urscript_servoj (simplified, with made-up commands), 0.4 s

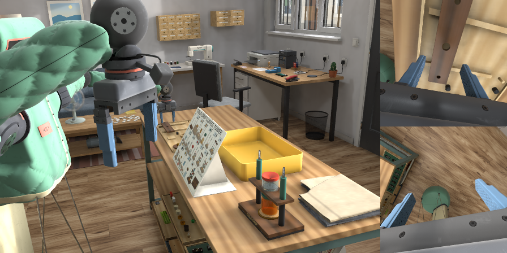R joints 146 81 -118 100 -77 116 -134, 587 -651 521, 0 0 -100, -43 -90 0, 110. L joints 104 100 -116 89 -92 78 -83, 497 903 75, 0 0 -100, 96 29 0, 64. Torso joints 649. Base. Camera 707 -1216 742, -3 95 -32, 100 2 -5
right: servoj([2.5541, 1.4129, -2.0609, 1.7467, -1.3361, 2.0197, -2.3433])
right: rq_move(0)
left: servoj([1.8155, 1.7384, -2.0167, 1.5514, -1.6083, 1.3650, -1.4471])
left: rq_move(107)
set_torso([0.649])
set_base([0.000, 0.000, 0.0000])

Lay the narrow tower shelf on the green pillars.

left: servoj([1.7988, 1.7318, -2.0313, 1.5452, -1.6021, 1.3342, -1.4475])
set_base([0.000, 0.000, -0.0003])
